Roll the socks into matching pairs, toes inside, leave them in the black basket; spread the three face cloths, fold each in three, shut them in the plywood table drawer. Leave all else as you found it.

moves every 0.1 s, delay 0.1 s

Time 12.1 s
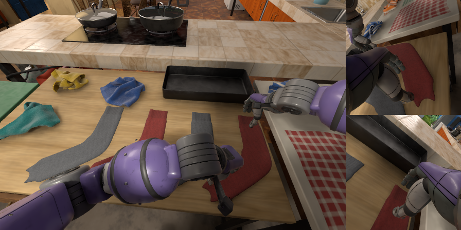C549 R571611346500600500508500600060t515510624i521584625m504584625r488585622e612535266 L533611291500600500413499450060t515490624i521415626m504416625r488415622e442591275 E500549

R504504501 L508504494
hold
hold
hold
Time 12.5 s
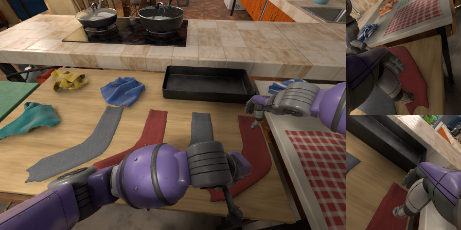C549 R573613347500600500508500600060t515510624i521584625m504584625r488585622e612535266 L536613288500600500412499453060t515490624i521415626m504416625r488415622e445591275 E500549

hold
hold
hold
L499500500
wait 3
R500501500 L500501501
R500503500 L500503501
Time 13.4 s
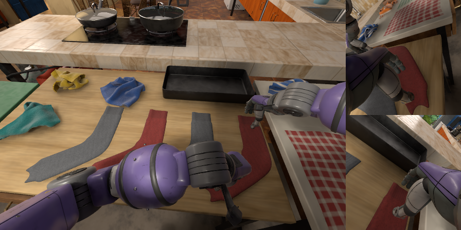C549 R573613347500600500508500600060t515510624i521584625m504584625r488585622e612535266 L536613288500600500412499453060t515490624i521415626m504416625r488415622e445591275 E500549

R501505500 L500505500
R501506500 L501506500
R501506500 L501506500
R501506500 L500506500
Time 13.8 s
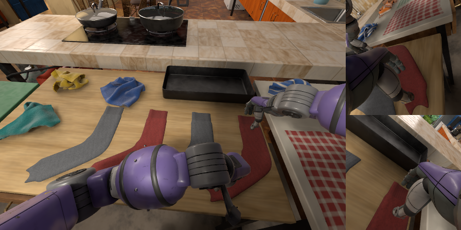C549 R573615347500600500508500600060t515510624i521584625m504584625r488585622e612536266 L536615288500600500412499453060t515490624i521415626m504416625r488415622e444592274 E500549

R501506500 L500506500
R500506500 L500505500
R500505500 L500505500
R501505500 L500506500
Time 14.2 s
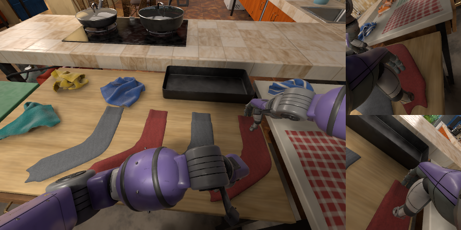C549 R573618347500600500509500600060t515510624i521584625m504584625r488585622e611537267 L536617288500600500412500453060t515490624i521415626m504416625r488415622e444592273 E500549

R501506500 L501506500
R500506500 L501506500
R500506500 L501505500
R501505500 L500505501
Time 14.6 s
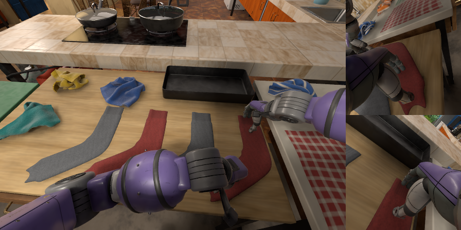C549 R573620347500600500508500600060t515510624i521584625m504584625r488585622e611538267 L537620288500600500412499453060t515490624i521415626m504416625r488415622e443593272 E500549

R501505500 L500506501
R501506500 L500506500
R501506500 L500506500
R500500500 L500500500
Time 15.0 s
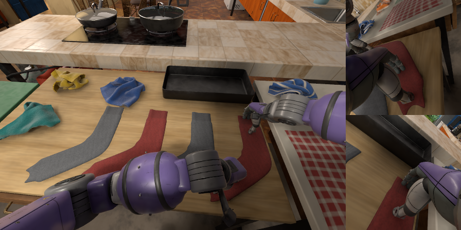C549 R574622347500600500508500600060t515509624i521584625m504584625r488585622e611539268 L537622289500600500412500453060t515490624i521416626m504416625r488415622e443593272 E500549

hold
hold
Rm500501500 Lm500499500
hold
hold
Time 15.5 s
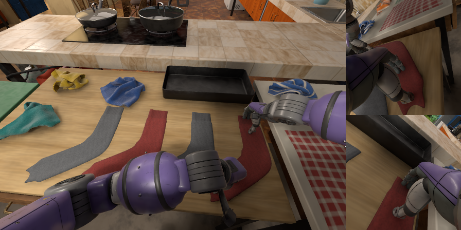C549 R574622347500600500508500600060t515509624i521584625m504584625r488585622e611539268 L537622289500600500412500453060t515491624i521416626m504416625r488415622e443593271 E500549

hold
R500501500 L499501500
R500502500 L500502500i500500499
L500502500
R500503500 L500502500500500500500
L500503500
Ri500500501
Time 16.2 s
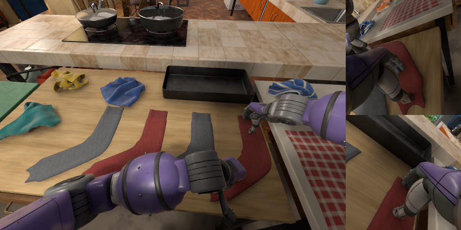C549 R574622347500600501508500600060t515509624i521584625m504584625r488585622e611539268 L537622289500600500412500453060t515491624i521415625m504416625r488415622e443594271 E500549

Rm500501501 Li500501501m500499501
hold
Ri500501500
hold
Rm500502501
hold
Rt500503500i500499499m500498500r500497500 Lt500497500i500502500m500502501r500503500
R500503499t500505500i500496500m500495500r500495500 L501503501t500495500i500504500m500505500r500505500
R500503497i500495500r500495500 L502503501t500495500r500505500
